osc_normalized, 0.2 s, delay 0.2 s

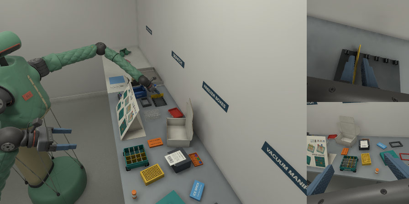R 668 -469 456, 77 47 -43, 57 -81 13, 110. L 995 519 67, 63 24 -73, 35 -94 0, 16. Base. Camera 1062 -986 1042, -6 81 -59, 100 7 0

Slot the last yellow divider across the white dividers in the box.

[-0.003, 0.000, 0.002, 0.000, 0.000, 0.000, -1.00, 0.003, 0.003, -0.008, 0.000, 0.000, 0.000, 0.71, 0.000, 0.000, 0.000]
